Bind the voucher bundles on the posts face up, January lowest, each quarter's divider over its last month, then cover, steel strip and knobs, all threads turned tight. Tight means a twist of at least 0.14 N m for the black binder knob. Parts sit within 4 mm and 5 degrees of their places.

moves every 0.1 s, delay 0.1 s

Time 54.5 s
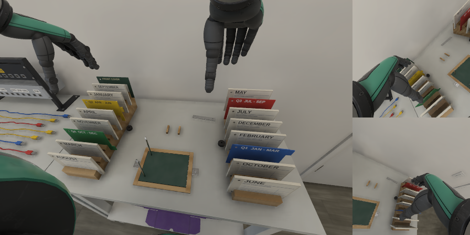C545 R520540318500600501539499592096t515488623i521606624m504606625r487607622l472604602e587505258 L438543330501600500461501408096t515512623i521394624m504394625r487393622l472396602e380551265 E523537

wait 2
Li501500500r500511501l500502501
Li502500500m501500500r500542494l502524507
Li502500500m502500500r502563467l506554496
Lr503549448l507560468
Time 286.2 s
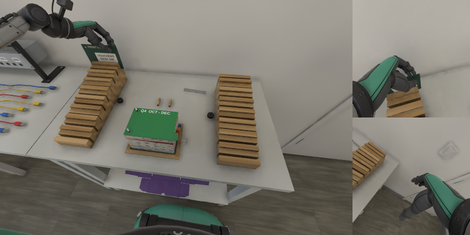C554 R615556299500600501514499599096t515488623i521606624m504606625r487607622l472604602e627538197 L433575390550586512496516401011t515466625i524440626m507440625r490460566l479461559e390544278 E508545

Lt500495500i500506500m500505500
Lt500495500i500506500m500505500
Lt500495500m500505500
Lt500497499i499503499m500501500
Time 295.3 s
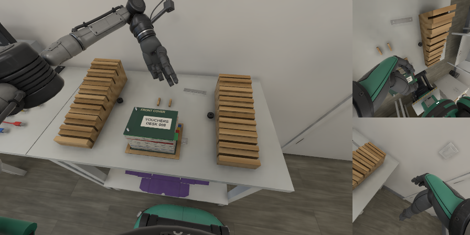C554 R615556299500600501514499599096t515488623i521606624m504606625r487607622l472604602e627538197 L496572338537514408477406477032t515477625i524429626m506431625r490460566l479461559e429545304 E508545

Lt500530499i494471498m499522463
Lt500527497i493477496m498514461
Lm501506474
Li498492497m501502491
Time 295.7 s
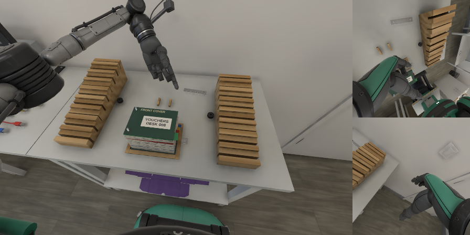C554 R615556299500600501514499599096t515488623i521606624m504606625r487607622l472604602e627538197 L496572338537514408477406477066t515508624i517400626m505455582r490460566l479461559e429545304 E508545

Li499496498m501501495
hold
hold
hold
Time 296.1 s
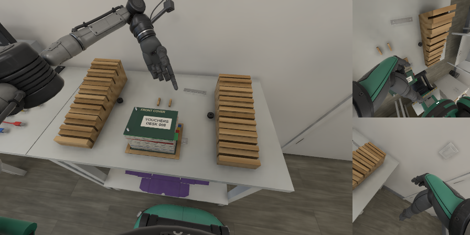C554 R615556299500600501514499599096t515488623i521606624m504606625r487607622l472604602e627538197 L496572338537514408477406477070t515512623i515398625m506457574r490460566l479461559e429545304 E508545

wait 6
L503503505507501503500t500493501i499502500
L507507509514503505500t500487501i499508500
L510508511518504506500t500486500i500510500
L510509511518504506500t500488495i500507498
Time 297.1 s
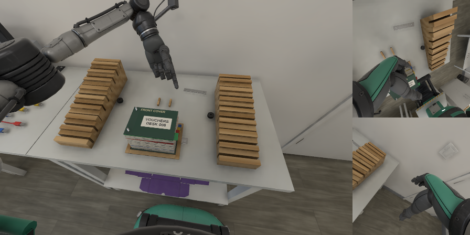C554 R615556299500600501514499599096t515488623i521606624m504606625r487607622l472604602e627538197 L498575341534527410481408466056t515502624i514406626m506457574r490460566l479461559e431543304 E508545

L509509511518504506500t500488488i500509490
L509509511518504506500t501489484i501512482
L509509511518504506500t501491488i501510485e501490500
L510509510518504505500t501489493i501509492
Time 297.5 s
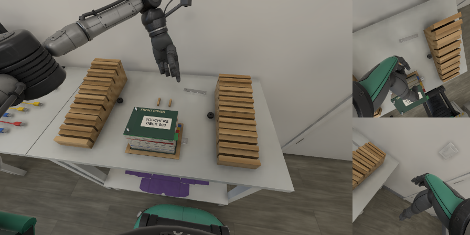C554 R615556299500600501514499599096t515488623i521606624m504606625r487607622l472604602e627538197 L502580346525552418486418444032t516486610i516421611m506457574r490460566l479461559e433540305 E508545

L510509510519504505500t500493499i500503500
L509509510519504505500t500497499i501503499m500500499r500499499
L509510509518504504500t500501500i500502500m500499500r500499500
L509510509518504504500t501499499i501505499
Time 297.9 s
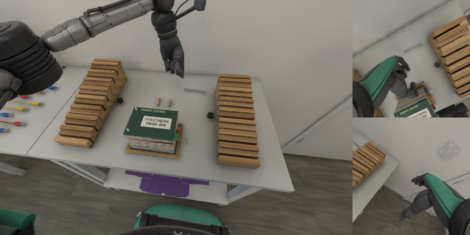C554 R615556299500600501514499599096t515488623i521606624m504606625r487607622l472604602e627538197 L505584351516573434487435425022t516478607i517427608m506457574r490460565l479461559e433537305 E508545

L509511509518503504500r500500501
L509510510519503503500t500497500i500501500
L509510509519504503500i500502499m500501499r500500499
L509510509519504503500t500499500i500501500m500501500r499500500e498496500
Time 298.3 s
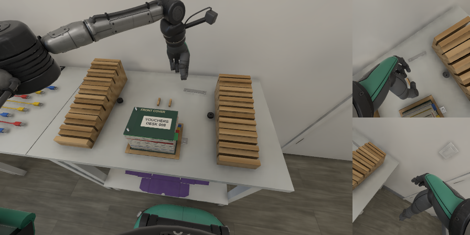C554 R615556299500600501514499599096t515488623i521606624m504606625r487607622l472604602e627538197 L509590356508589455486456411019t517476606i517430607m506456574r490460566l479461559e432537305 E508545

L509511509518504503500i500502500
L509511509518504502500t500497499i500504499m500500498r500500498l500499498
L509511508519504502500t500499500i500501500m500499500r501500500l500499500
L510512509518504502500i500498501m500500501r500500501
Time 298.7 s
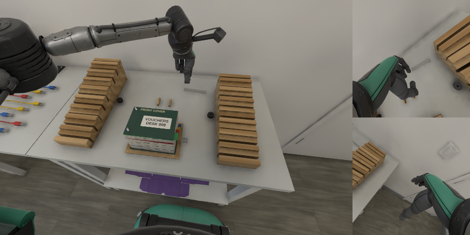C554 R615556299500600501514499599096t515488623i521606624m504606625r487607622l472604602e626538196 L512594361502598479482480404014t517474606i517434607m506457573r490460565l478461558e432536305 E508545

L512516512516504501500
L515520517513503501500
L516523521508502500500l501501500
L516522522e526510502
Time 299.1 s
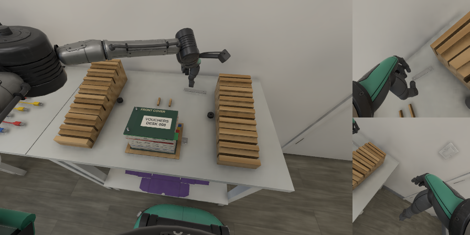C554 R615556299500600501514499599096t515488623i521606624m504606625r487607622l472604602e627538197 L518601368500600500477500403016t517475606i517431608m506457574r490460566l478460559e435539305 E508545

L509514514
L503504505
hold
hold
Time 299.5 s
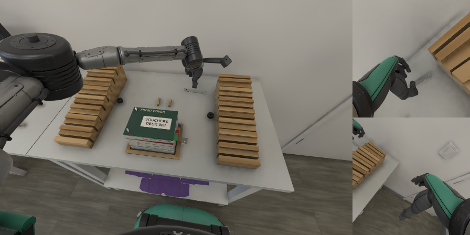C554 R615556299500600501514499599096t515488623i521606624m504606625r487607622l472604602e626538197 L521607372500600501477501403016t517475606i517431608m506457574r490460566l479461559e442542306 E508545

hold
hold
L500517499500499500500
L500533498500498500500
L500534498
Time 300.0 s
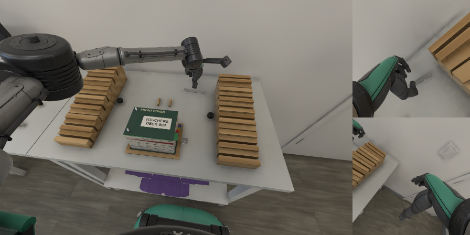C554 R615556299500600501514499599096t515488623i521606624m504606625r487607622l472604602e626538197 L521609373500600502478502403016t517475606i517431608m506457574r490460566l479461559e442543306 E508545

L500521500
L499512500
L500506500
L500503500
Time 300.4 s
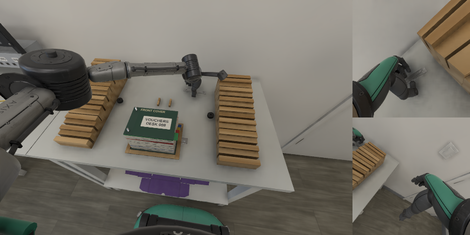C554 R615556299500600501514499599096t515488623i521606624m504606625r487607622l472604602e626538196 L521620372500600501479501402016t517475606i517431608m506457574r490460566l479461559e444549305 E508545

hold
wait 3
L500501500
hold
L500502499
